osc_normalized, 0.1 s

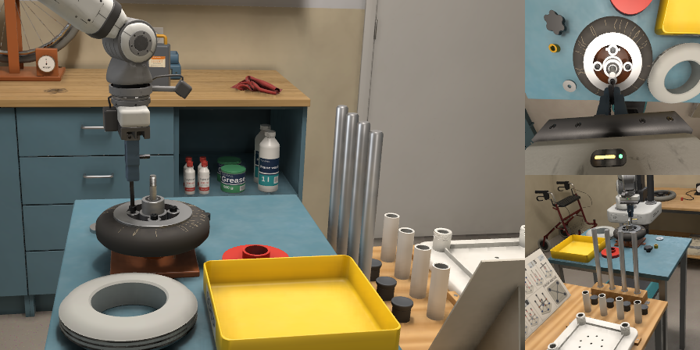R 512 235 166, 0 0 -100, 12 -99 0, 5. Base. Camera 511 -932 534, 18 94 -30, 98 -18 4

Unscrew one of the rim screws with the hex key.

[0.001, 0.001, 0.019, -0.002, 0.003, -0.042, 1.00, 0.000, 0.000, 0.000]
